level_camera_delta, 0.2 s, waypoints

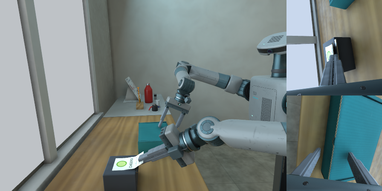R 117 360 913, -43 90 -1, -90 -43 -2, 78. L -17 329 552, -79 50 35, 53 85 0, 0. Base. Camera 1248, -1 18 98, 100 5 0

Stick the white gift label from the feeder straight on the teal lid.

R504459501498501500500 L499472503500500500499 B500500500
